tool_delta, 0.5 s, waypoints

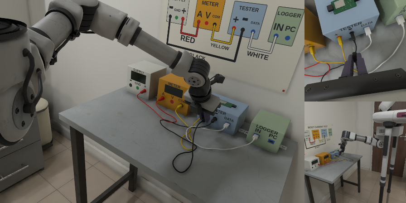R 225 417 719, 34 87 37, 73 0 -68, 11. Base. Camera 500, 4 46 89, 100 -9 0

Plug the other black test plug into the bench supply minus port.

R491294495503500496489 B500500500
